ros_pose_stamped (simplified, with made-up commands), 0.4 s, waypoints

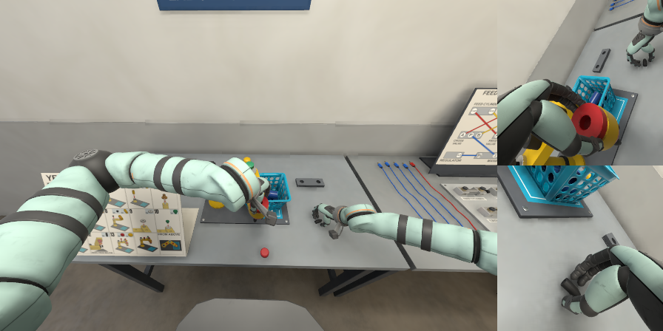R 446 -271 12, 0 0 -100, 94 35 0, 24, tips 12 21 104, 20 57 105, 5 57 105. L 375 -20 236, 0 1 -100, -89 45 1, 46, tips 13 -10 104, 20 -68 105, 6 -69 105. Base. Head 2 40. Camera 114 1 633, 72 2 -70, 3 -100 0
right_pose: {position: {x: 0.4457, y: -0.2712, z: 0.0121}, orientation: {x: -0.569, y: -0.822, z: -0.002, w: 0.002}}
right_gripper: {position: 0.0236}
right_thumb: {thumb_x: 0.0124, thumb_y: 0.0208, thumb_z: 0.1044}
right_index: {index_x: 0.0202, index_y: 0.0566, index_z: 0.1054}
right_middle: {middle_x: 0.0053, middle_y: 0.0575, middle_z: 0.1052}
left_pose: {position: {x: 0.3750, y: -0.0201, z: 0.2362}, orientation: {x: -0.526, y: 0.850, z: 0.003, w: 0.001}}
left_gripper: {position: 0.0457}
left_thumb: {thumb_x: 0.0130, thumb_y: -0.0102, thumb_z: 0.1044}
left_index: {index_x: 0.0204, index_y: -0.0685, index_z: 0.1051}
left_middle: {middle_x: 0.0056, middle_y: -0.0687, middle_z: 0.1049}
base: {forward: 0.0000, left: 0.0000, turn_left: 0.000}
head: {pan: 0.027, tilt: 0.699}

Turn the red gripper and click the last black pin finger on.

right_pose: {position: {x: 0.4446, y: -0.2716, z: 0.0099}, orientation: {x: -0.569, y: -0.822, z: -0.001, w: 0.001}}
right_gripper: {position: 0.0127}
right_thumb: {thumb_x: 0.0124, thumb_y: 0.0260, thumb_z: 0.1044}
right_index: {index_x: 0.0203, index_y: 0.0503, index_z: 0.1056}
right_middle: {middle_x: 0.0053, middle_y: 0.0515, middle_z: 0.1053}
left_pose: {position: {x: 0.3749, y: -0.0200, z: 0.2355}, orientation: {x: -0.526, y: 0.851, z: 0.004, w: 0.000}}
left_gripper: {position: 0.0305}
left_thumb: {thumb_x: 0.0150, thumb_y: -0.0392, thumb_z: 0.0974}
left_index: {index_x: 0.0189, index_y: -0.0564, index_z: 0.1037}
left_middle: {middle_x: 0.0054, middle_y: -0.0528, middle_z: 0.1010}
